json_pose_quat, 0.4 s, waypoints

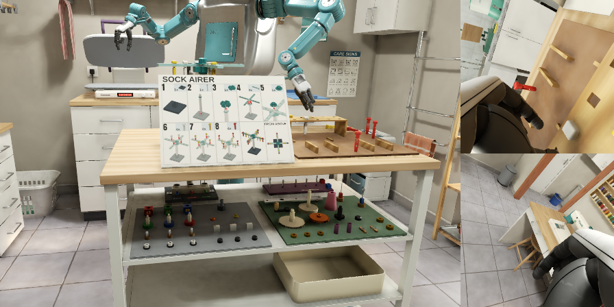R 377 -421 1235, 5 0 -100, 100 0 5, 27, tips 15 18 124, 15 76 125, 6 44 75. L 215 543 1010, -31 28 -91, -67 -74 0, 18, tips 15 -24 125, 15 -70 126, 7 -43 74. Base. Camera 1550 1126 1208, -78 -57 -27, -59 80 2
{"right": {"position": [0.377, -0.421, 1.235], "rotation": [0.019, 0.705, 0.708, 0.019], "gripper": 0.027, "thumb": [0.015, 0.018, 0.124], "index": [0.015, 0.076, 0.125], "middle": [0.006, 0.044, 0.075]}, "left": {"position": [0.215, 0.543, 1.010], "rotation": [0.078, -0.910, 0.353, 0.201], "gripper": 0.018, "thumb": [0.015, -0.024, 0.125], "index": [0.015, -0.070, 0.126], "middle": [0.007, -0.043, 0.074]}, "base": [0.000, 0.000, 0.000]}

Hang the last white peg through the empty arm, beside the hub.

{"right": {"thumb": [0.015, 0.017, 0.124]}, "left": {"position": [0.227, 0.536, 0.979]}}
